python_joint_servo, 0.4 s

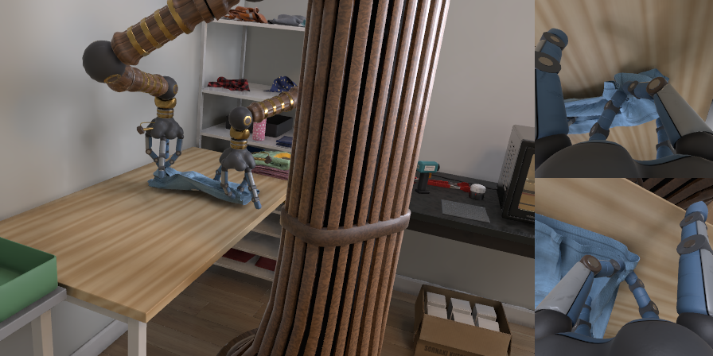R joints 20 50 -119 102 43 -77 -3, 378 76 824, 0 0 -100, -20 98 0, 0, tips 0 -10 176, 123 0 175, 0 9 176, -116 0 177. L joints 61 59 -111 101 54 -77 -66, 585 268 895, 1 0 -100, 43 90 0, 0, tips 0 11 177, 115 0 177, 0 -7 174, -116 0 177. Torso joints 559. Base. Camera -981 888 1427, 78 -54 -32, -54 -83 9
right.servo_j([0.350, 0.872, -2.075, 1.774, 0.757, -1.337, -0.057])
right.gripper.move(0.000)
right.move_thumb(0.000, -0.010, 0.176)
right.move_index(0.123, 0.000, 0.175)
right.move_middle(0.000, 0.009, 0.176)
right.move_ring(-0.116, 0.000, 0.177)
left.servo_j([1.060, 1.024, -1.946, 1.756, 0.941, -1.352, -1.145])
left.gripper.move(0.000)
left.move_thumb(0.000, 0.011, 0.177)
left.move_index(0.115, 0.000, 0.177)
left.move_middle(0.000, -0.007, 0.174)
left.move_ring(-0.116, 0.000, 0.177)
torso.move(0.559)
base.move(0.000, 0.000, 0.000)

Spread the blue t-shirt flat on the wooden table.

right.servo_j([0.367, 0.876, -2.079, 1.784, 0.755, -1.337, -0.050])
right.move_thumb(0.000, 0.006, 0.165)
right.move_index(0.129, 0.000, 0.170)
right.move_middle(0.000, -0.016, 0.157)
right.move_ring(-0.115, 0.000, 0.177)
left.servo_j([0.972, 1.020, -1.893, 1.709, 0.964, -1.371, -1.142])
left.move_thumb(0.000, -0.006, 0.165)
left.move_index(0.116, 0.000, 0.177)
left.move_middle(0.000, 0.016, 0.157)
